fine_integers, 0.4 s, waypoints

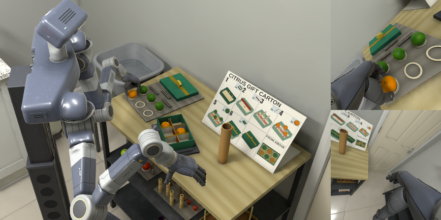R 422 -408 1241, 0 0 -100, 100 0 0, 96, tips 15 -12 123, 21 106 124, 4 106 125, -13 107 122, -28 104 102. L 316 491 934, -4 -2 -100, -93 -37 4, 28, tips 15 -17 124, 15 -77 125, 6 -44 73, -10 -41 65, -21 -39 58. Base. Camera 215 -1300 2335, 12 75 -65, 99 -15 0
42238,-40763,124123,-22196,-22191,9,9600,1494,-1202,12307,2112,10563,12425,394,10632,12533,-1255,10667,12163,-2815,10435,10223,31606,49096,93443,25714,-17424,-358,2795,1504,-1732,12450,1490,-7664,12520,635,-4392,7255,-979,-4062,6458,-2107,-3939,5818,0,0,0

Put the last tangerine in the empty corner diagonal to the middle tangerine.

42205,-40800,124108,-22203,-22199,3,9600,1492,-1200,12307,2112,10562,12425,393,10631,12533,-1256,10666,12164,-2815,10434,10224,31607,49151,94536,25715,-17424,-357,1295,1604,-3432,12150,1716,-5930,12229,635,-4391,6855,-976,-4061,6028,-2097,-3959,5491,18,-17,-3
